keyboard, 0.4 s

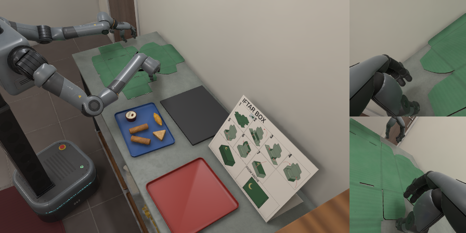R -123 1083 1346, 1 98 21, 5 -21 98, 44, tips 17 16 123, 26 77 125, 6 77 125, -15 77 121. L -290 1078 1714, 20 97 11, -84 23 -50, 44, tips 17 -16 123, 26 -77 125, 6 -77 125, -15 -77 121. Base. Camera 1128, 0 73 69, 100 0 0

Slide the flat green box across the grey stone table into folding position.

R> a1 f11 s2 x1 L> a2 f13 s1
